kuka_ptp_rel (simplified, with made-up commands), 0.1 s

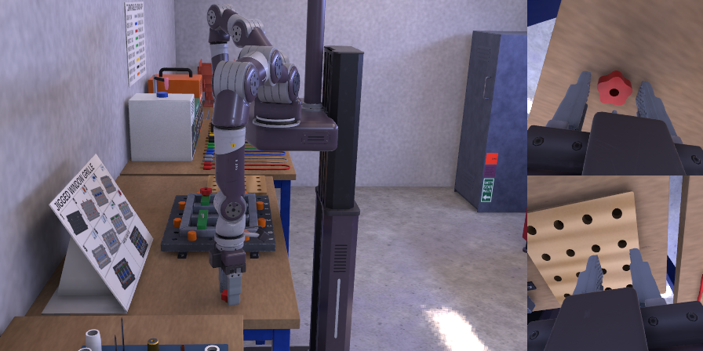R joints 54 51 10 127 0 -8 -54, 223 -409 127, 0 0 -100, 0 -100 0, 35. L joints 69 68 16 96 -55 0 5, 183 508 21, 1 0 -100, 32 -95 0, 56. Torso joints 873. Base. Camera 161 1751 692, -4 -96 -29, -100 4 2

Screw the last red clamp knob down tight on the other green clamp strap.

L: PTP_REL {A1 -0.03, A2 0.23, A3 0.01, A4 -0.23, A5 0.03, A6 0.00, A7 0.00}
